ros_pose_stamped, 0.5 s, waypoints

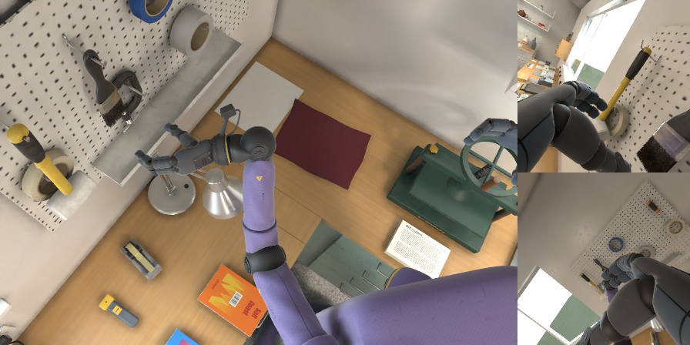R 347 -73 1707, -47 88 2, 88 47 2, 83, tips 17 -11 104, 26 92 107, 7 92 107. L 539 505 1555, 64 71 -31, 72 -69 -9, 71, tips 17 3 106, 26 -84 107, 7 -84 107. Camera 132 465 2372, 35 -17 -92, -20 -97 10
right_pose: {position: {x: 0.3470, y: -0.0731, z: 1.7067}, orientation: {x: -0.356, y: -0.604, z: -0.372, w: 0.608}}
right_gripper: {position: 0.0826}
right_thumb: {thumb_x: 0.0167, thumb_y: -0.0108, thumb_z: 0.1042}
right_index: {index_x: 0.0263, index_y: 0.0918, index_z: 0.1066}
right_middle: {middle_x: 0.0072, middle_y: 0.0918, middle_z: 0.1066}
left_pose: {position: {x: 0.5386, y: 0.5048, z: 1.5552}, orientation: {x: -0.754, y: -0.291, z: -0.526, w: 0.266}}
left_gripper: {position: 0.0713}
left_thumb: {thumb_x: 0.0167, thumb_y: 0.0034, thumb_z: 0.1059}
left_index: {index_x: 0.0263, index_y: -0.0836, index_z: 0.1066}
left_middle: {middle_x: 0.0072, middle_y: -0.0836, middle_z: 0.1066}

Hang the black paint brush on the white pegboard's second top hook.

right_pose: {position: {x: 0.3472, y: -0.0731, z: 1.7066}, orientation: {x: -0.356, y: -0.604, z: -0.373, w: 0.608}}
left_pose: {position: {x: 0.5226, y: 0.4885, z: 1.5526}, orientation: {x: -0.753, y: -0.293, z: -0.525, w: 0.267}}
left_thumb: {thumb_x: 0.0165, thumb_y: 0.0039, thumb_z: 0.1061}
left_index: {index_x: 0.0263, index_y: -0.0836, index_z: 0.1065}
left_middle: {middle_x: 0.0072, middle_y: -0.0836, middle_z: 0.1065}
